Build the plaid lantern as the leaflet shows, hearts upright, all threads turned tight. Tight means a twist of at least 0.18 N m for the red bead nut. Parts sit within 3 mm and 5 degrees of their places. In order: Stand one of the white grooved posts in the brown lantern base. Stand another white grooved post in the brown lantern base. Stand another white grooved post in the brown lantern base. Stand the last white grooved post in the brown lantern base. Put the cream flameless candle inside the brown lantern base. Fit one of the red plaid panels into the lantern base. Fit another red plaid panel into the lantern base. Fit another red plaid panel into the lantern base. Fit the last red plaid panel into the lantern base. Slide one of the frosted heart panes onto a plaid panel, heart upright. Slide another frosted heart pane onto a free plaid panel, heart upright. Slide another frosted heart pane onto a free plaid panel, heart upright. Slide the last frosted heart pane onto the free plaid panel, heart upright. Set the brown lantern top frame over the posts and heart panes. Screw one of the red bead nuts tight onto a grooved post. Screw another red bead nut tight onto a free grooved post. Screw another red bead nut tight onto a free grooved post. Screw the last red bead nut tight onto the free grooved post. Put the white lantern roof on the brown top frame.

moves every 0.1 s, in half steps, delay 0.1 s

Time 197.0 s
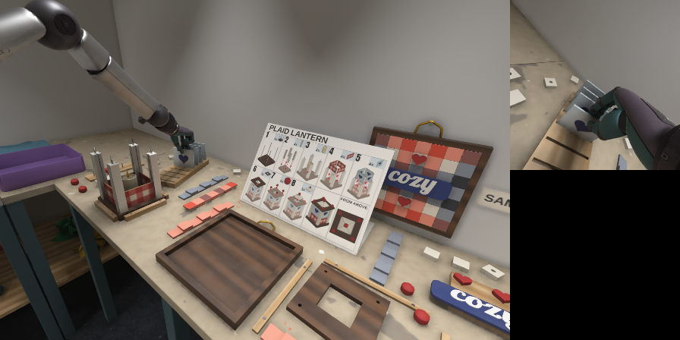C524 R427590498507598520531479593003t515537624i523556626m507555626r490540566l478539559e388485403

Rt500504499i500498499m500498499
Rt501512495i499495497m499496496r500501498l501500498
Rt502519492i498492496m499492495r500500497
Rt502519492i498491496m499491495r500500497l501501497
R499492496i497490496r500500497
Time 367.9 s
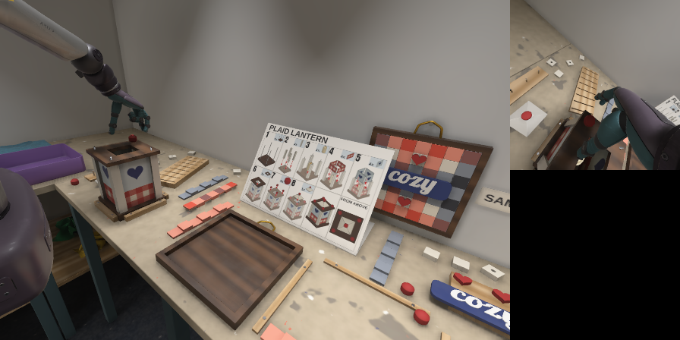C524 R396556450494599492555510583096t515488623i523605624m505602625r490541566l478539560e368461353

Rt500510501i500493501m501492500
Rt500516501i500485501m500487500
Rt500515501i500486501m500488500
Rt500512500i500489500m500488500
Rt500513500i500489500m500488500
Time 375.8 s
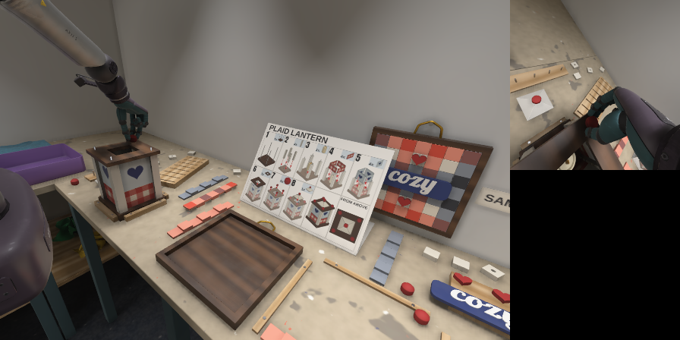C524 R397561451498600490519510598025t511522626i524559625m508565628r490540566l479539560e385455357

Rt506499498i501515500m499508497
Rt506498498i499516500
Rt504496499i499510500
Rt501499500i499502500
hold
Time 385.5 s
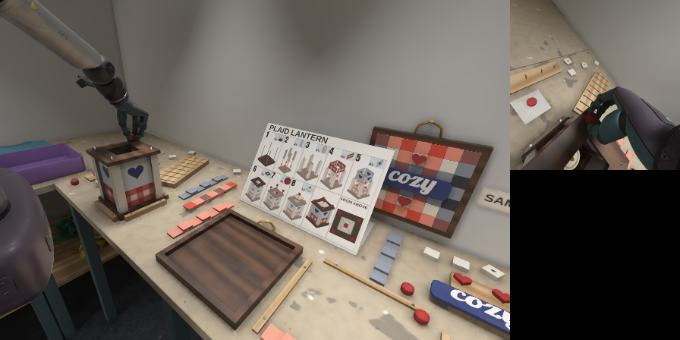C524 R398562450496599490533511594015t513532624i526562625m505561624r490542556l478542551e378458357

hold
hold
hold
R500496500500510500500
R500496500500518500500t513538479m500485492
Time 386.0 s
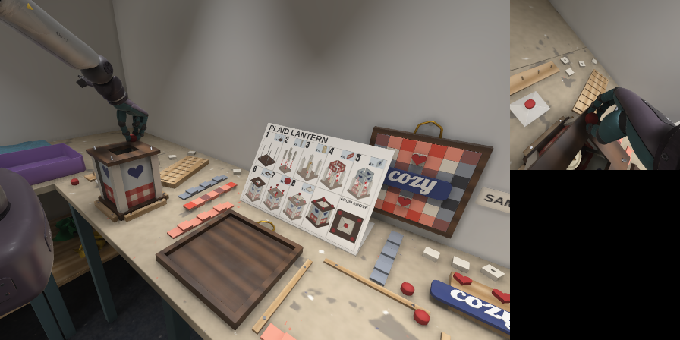C524 R398562450496599490537511592015t516532624i525563625m505561624r490542556l478542551e375459356

R500494500502520499500
hold
hold
Rt513539479i495476489
hold
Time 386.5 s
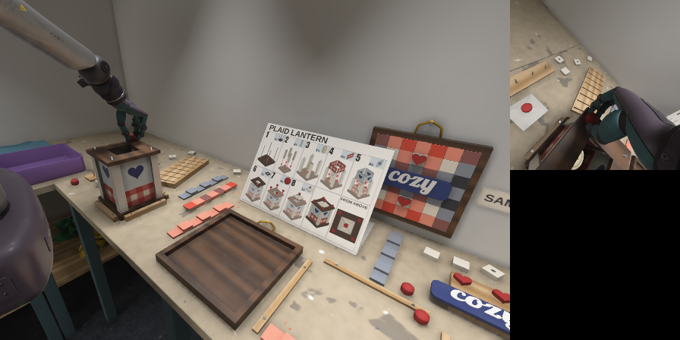C524 R398562450496599491544510589015t516532624i526563625m505561624r490542556l478542551e372461356

Ri492476488
R500494500500510500500t509537481i487477489m500487494
R500494500500526500500t509535482i489478489m500488494
R500494500500534500500t510536482i493477490
hold
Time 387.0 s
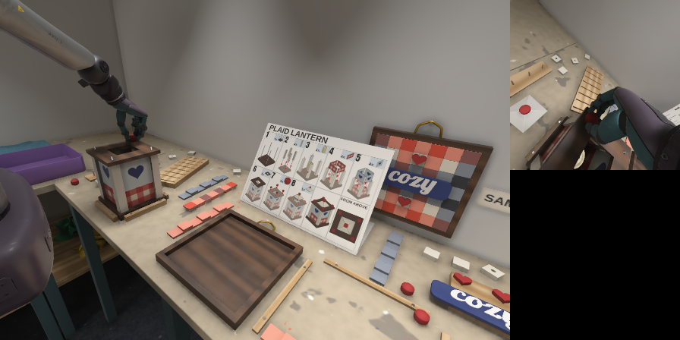C524 R398563450495599491553510584015t517532624i525563625m506560624r490542556l478542551e368464356

Rt511538480i495476489m499487493
hold
hold
Rt511539479i494475489m501485492
R502494499500504500500t511540479
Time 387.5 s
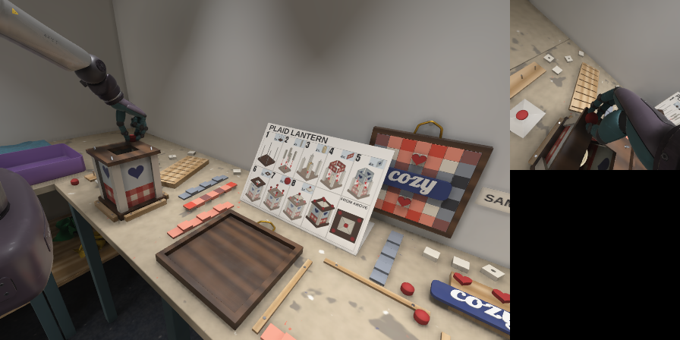C524 R397562450494599491557510581015t516532624i526563625m505560624r490542556l478542551e366465355

R500494500501512502500i492475488
R498494501501520502500t509538481m498488494
Rt509535483i490478490m498490495
R499494498500512500500t509537481i498477491m498490495
Rt509541478i500477490m499487493
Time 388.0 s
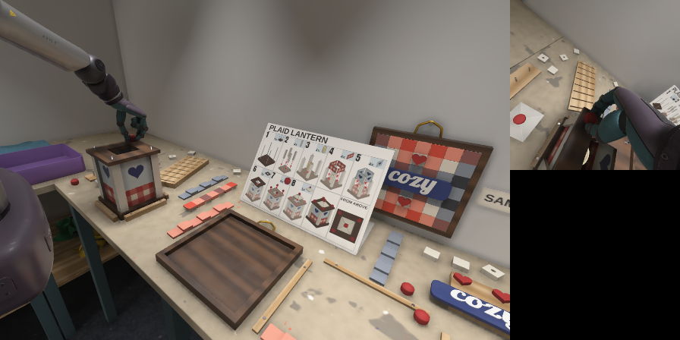C524 R398563450493599492564511576016t518531624i521564625m507560624r490542556l478542551e364467355

Rt509542477i498475489
Ri496474488
R498494501t508541478i495473488m498488494
R497494502501506502500t506539479i491472487m499497499
R498496504501522502500t505536482i489475489m500507505
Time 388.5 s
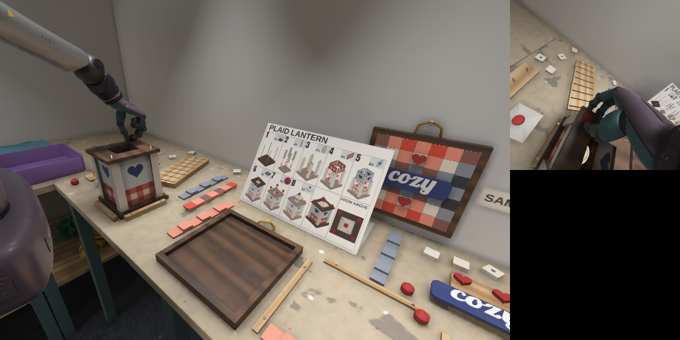C524 R398562450493599492565510575010t520532624i528564625m506549619r490542556l478542551e363468355

R499496503500532500500t505535483m500507504
R499496503500528500500t505536482i498474489m500505502
Ri500476490m500500499
Rt505535483i501476491m499488494
Rt501522488i500487496
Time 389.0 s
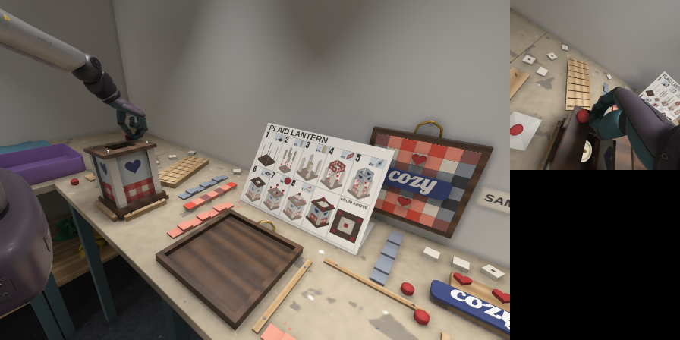C524 R398562451492599493576510565000t519548618i521557622m506554621r490542556l478542551e360472356

Rt501519489
Rt497484507i499505502m501512507r500498507l501498507
Rt499480508i500507502m501515508
Rt498473508i501511501m501520507
Rt498469507i500512500m501519503r500500502
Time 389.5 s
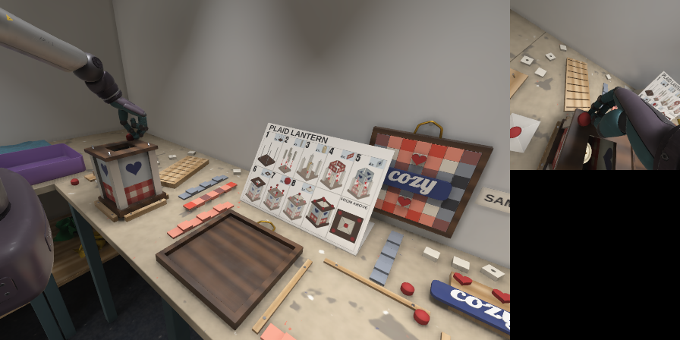C524 R399562451492599493576510564000t516549619i524562625m505555624r490540562l479540557e360472356

Rt501476503i500510500m501514501r500500502l500500502
Rt503485500r500500502
Rt501494500i500502500r500500502
Rt500499500
Rt500502500
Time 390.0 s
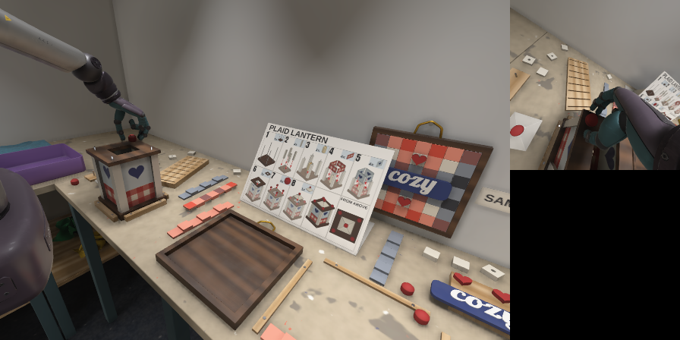C524 R397562451492599493576510564040t515518624i524573625m506573626r490540565l479540559e360472356

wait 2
R501496497
hold
R501484497
R501468497
R501454497
R501448497
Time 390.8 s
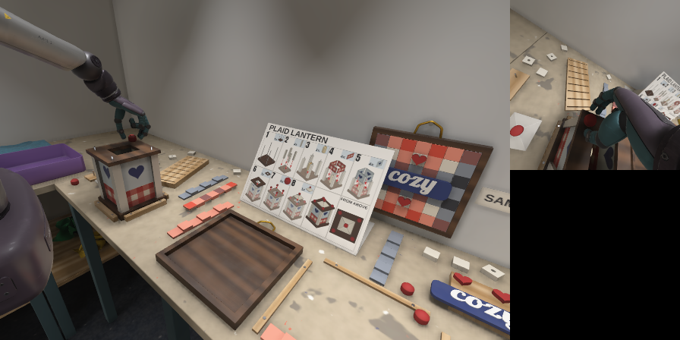C524 R398560451492599493576510564038t515520624i524573625m506573626r490540566l479540559e360471355

R501460497
R501474497
R501490497
hold
hold
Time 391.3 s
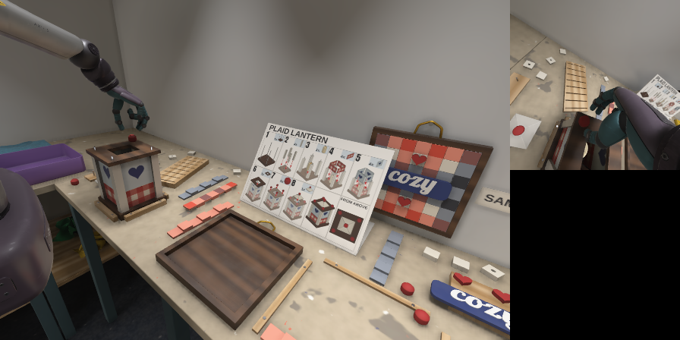C524 R398553451492599493576510564038t515520624i524573625m506573626r490540566l479540559e361468353

hold
Rt500498501i500503501m500498499
Rt500490502i498513502m499485490
Rt500478501i496524501m499473471
Rt500473498i493526498m500476459
Rt500478497i494518496m501487465
Ri495509497
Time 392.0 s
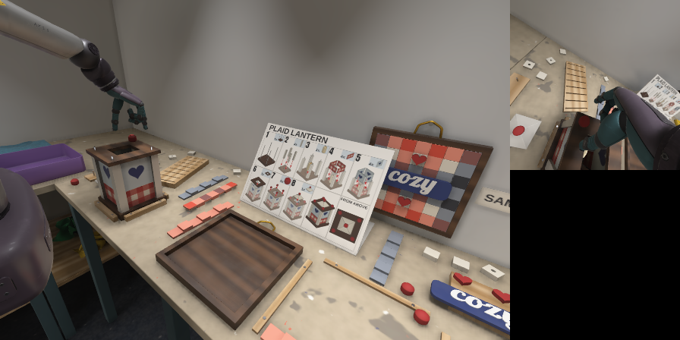C524 R398553451492599493576511564062t515496625i518600626m506544589r490540566l479540559e361468353

Rm500498493
Ri499503499m500500495
R501496497
R501478497
R501452497e501488490
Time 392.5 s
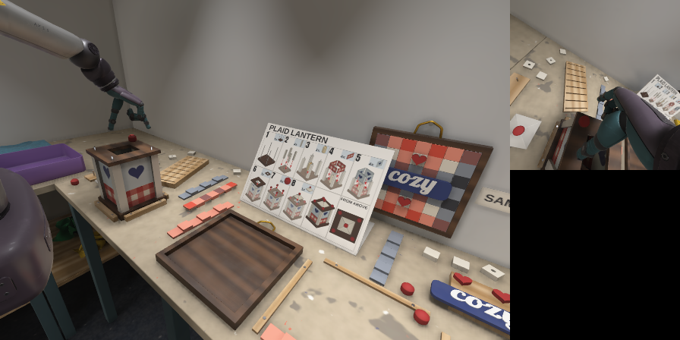C524 R398553451492599493576511564072t515488623i515606624m506543575r490540566l479540559e361468353

R501422497e505478482
R499404496
R499408496
R501422497
R501448497
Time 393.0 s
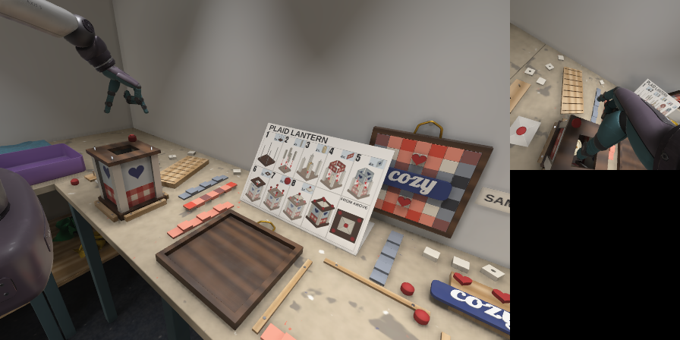C524 R397538451492599493576510564072t515488623i515606624m506543574r490540566l479540559e362464350

hold
hold
hold
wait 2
R501504497
R501518497e497522502
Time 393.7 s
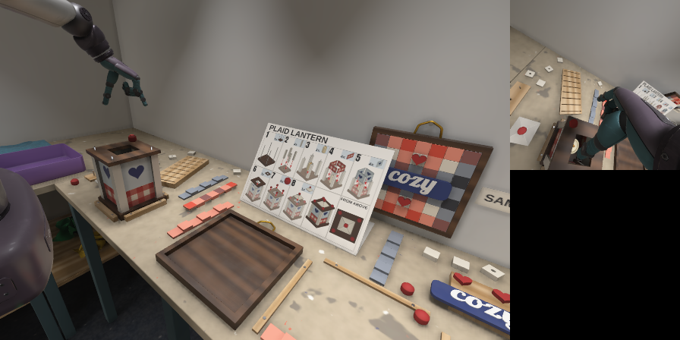C524 R398533451492599493576510564072t515488623i515606624m506543574r490540566l479540559e364461349

R501536497e497540502
R501554497e497556502
R501564497e498562504
R501564497e498562504
R501558497e499560503
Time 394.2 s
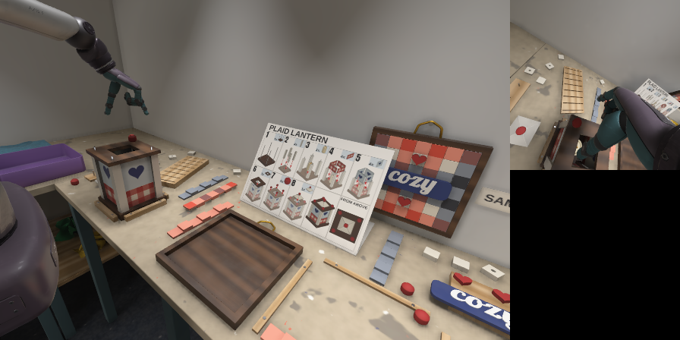C524 R398544451492599493576511564072t515488623i515606624m506543574r490540566l479540559e363471349

R501554497e498558501
R501552497e498556501
R501550497e498554501
R501548497e498554501
R501542497e500552500
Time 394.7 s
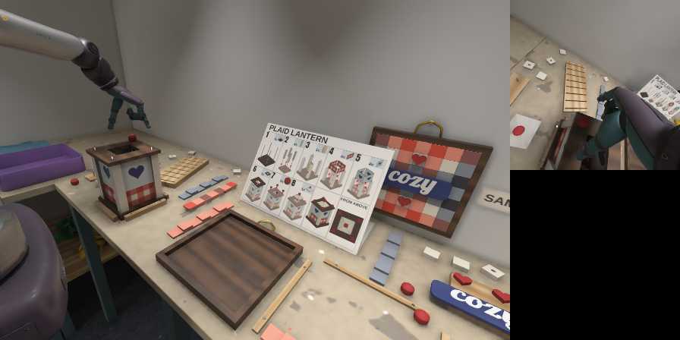C524 R398554451492599493576510564072t515488623i515606624m506543574r490540566l479540559e363480349

R501528497e502542499
hold
hold
hold
hold
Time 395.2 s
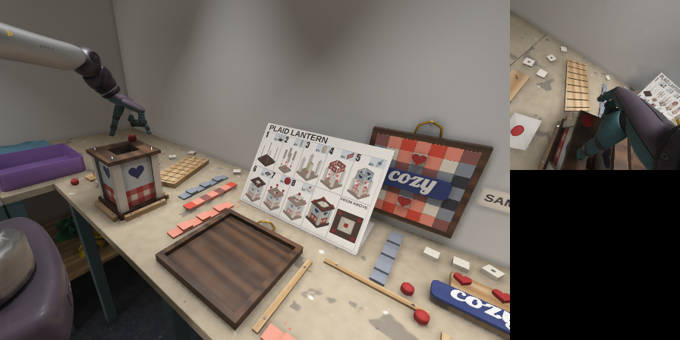C524 R398558451492599493576510564072t515488623i515606624m506543574r490540566l479540559e363487349

R483480499500494500500t500512502i500494502
R462462501502488499500t500517502i500489502
R431454504503478498500i500488501
R411464506503470498500t500510500i500489500
R391482509505464497500t500509499i500490499
R382498510505460497500t500511500i500489500
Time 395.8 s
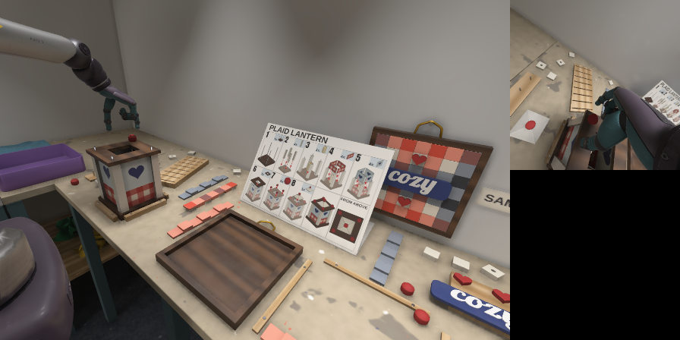C524 R389553452494600494569509572048t515505625i515591626m506543574r490540566l479540559e363485346

R378514511505460497500t500511500i500488500
R380530509505460497500t500501500i500495500
R388550508503462498500t501510499i501489499m500500499r500500499l500500499
R397570507503466498500t500501500i500495500m500501500r500500501l500499500
R411586506504470499500t500503500r500500501e468542509
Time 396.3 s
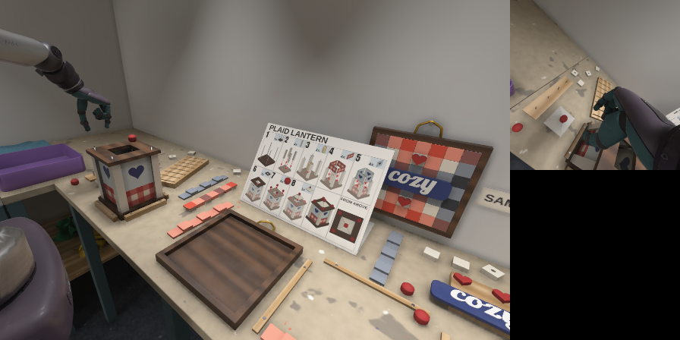C524 R365556454498600495547505588029t515516625i515577625m506543574r490540565l479540559e359487343

R421598506504474499500t500508499i500492499m500501500r500500501
R425604506504474499500t502525494i503476494m500500497r500500497l500501498
R428606507504476499500t500507499i500493499m500499500r500500499l500501500
R429606505504476499500t499492502i498510502r500500501l500500501
R429606505504476499500t499485503i498516503m500500502
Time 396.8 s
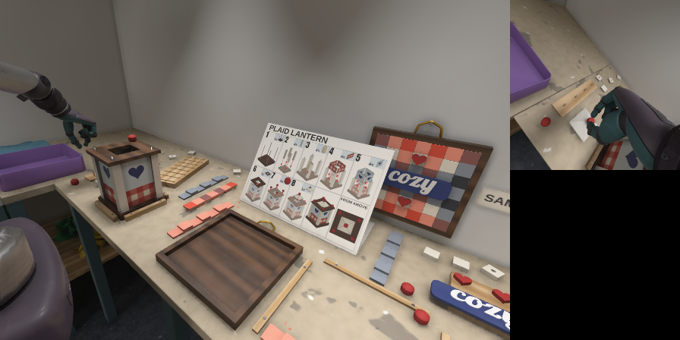C524 R348575456500600497529503596000t516535621i517557622m506544572r490540564l478539558e353495346

R433602503503476501500r500500501
R438596504503478501500
R449578502503482501500
R461560502503486501500
R477536501
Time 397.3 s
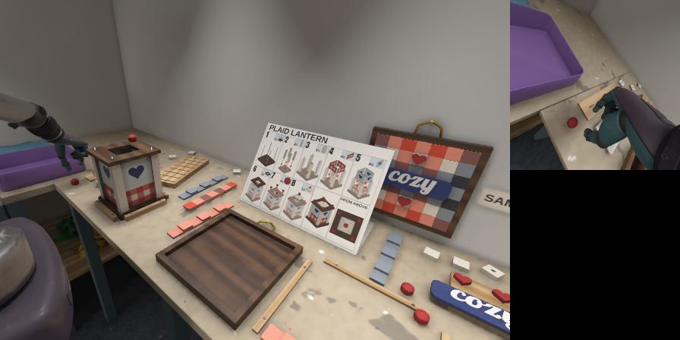C524 R334597457501600499513501599023t515521624i515573625m506544574r490540566l478539560e348508351

R486522500
R494510499501498502500
hold
hold
hold
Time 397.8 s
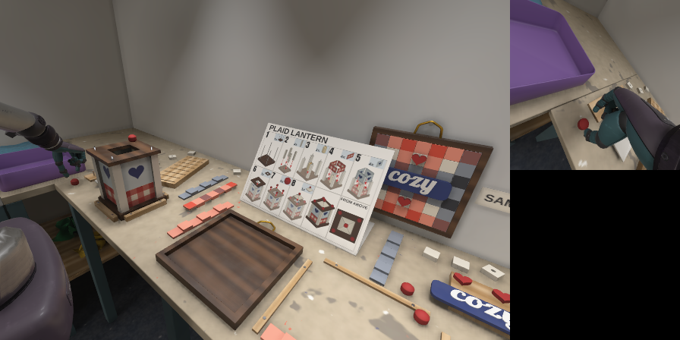C524 R331601458500600500510500600023t515521624i515573625m506544574r490540566l478539560e348510352

R502500499
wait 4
R502498499
hold
hold
R501512497
R501528497
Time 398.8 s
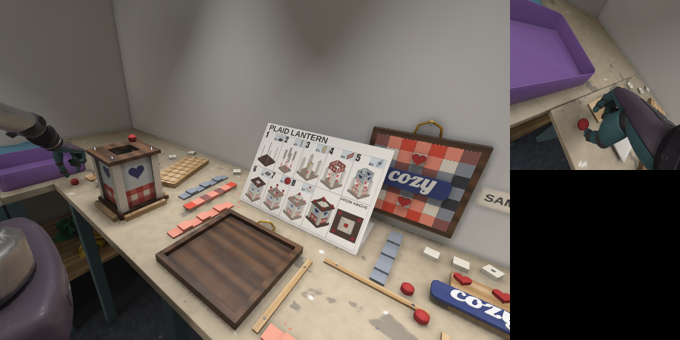C524 R331601458500600500510500600023t515521624i515573625m506544574r490540566l478539560e348510352

R499542496
R499546496
R499542496
R501532497
hold
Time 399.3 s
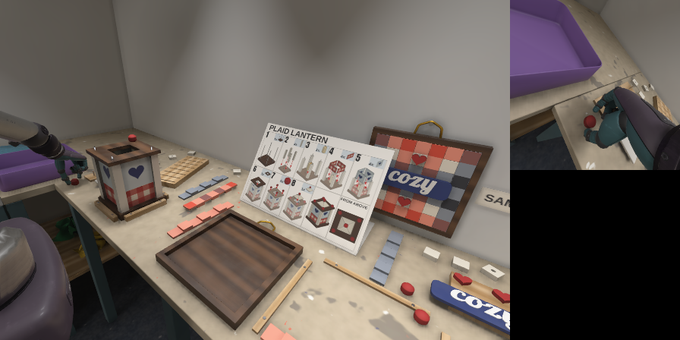C524 R331609457500600500510500600023t515521624i515573625m506544574r490540566l478539560e347514353

R502508499
hold
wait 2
R502498496t500506500i500495500
Ri500491500
R501496494t500506500i500496500
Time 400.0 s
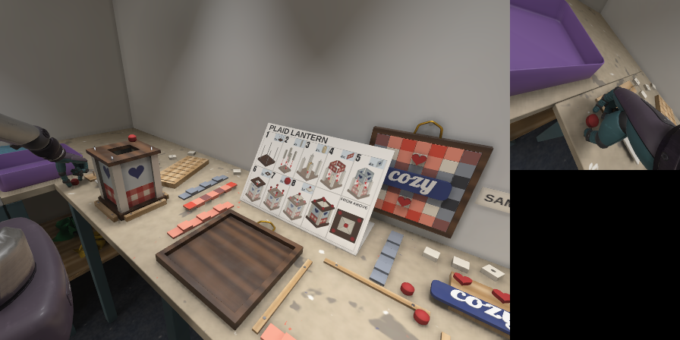C524 R331611457500600500510500600021t515522624i515572625m506544574r490540566l478539560e347516354

Rt500505500i500496500
Rt500504499i500496499
R502498499t502520494i503479494m500500498r500500498l501500498
Rt504534485i506465484m500500497r500500497
Rt504539480i507462479m500500497r500500497l501501497
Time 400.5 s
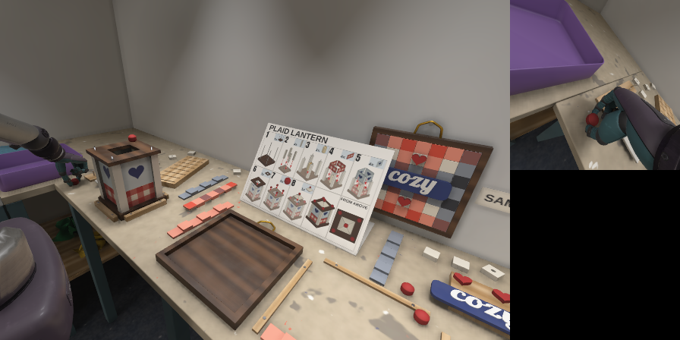C524 R331611457500600500510500600009t516530624i516564625m506544573r490540565l479539559e347515353

Rt504536483i506466482m500500497r500500497
Rt503533485i506467484m500500497r500500497l501500497
R501490497t503529487i505470486m500500497r500500497l500500498
R501480497t502524491i504475490m500500497r500500497l500500498
R501464497t501518494i503481493m500500497r500500497l500500498
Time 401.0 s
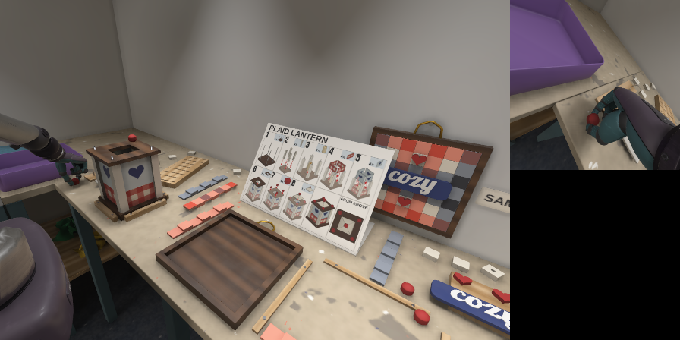C524 R331611457500600500510500600008t516531624i515563625m506544569r490540561l479540555e347515353

R502454499t501514496i503485495m500500497l500501498
R502454499t500511497i502488497m500500497r500501498l500501498e501482490
R502460499t500510497i501490497m500500497
R501474497t500512497i501488497m500501498r499501499l500501499
R501482497t501514496i502486496r499501499l500501499
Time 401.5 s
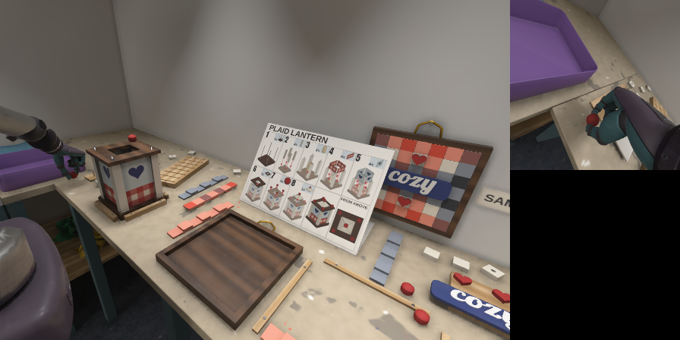C524 R331603457500600500510500600009t515530624i515564625m506544564r490541558l479541552e347511351

Rt501516495i503484495
R502494499t501515496i503485495r500501499
Rt501513496i502486495r500501499
hold
Rt501516495i502485495r500501499
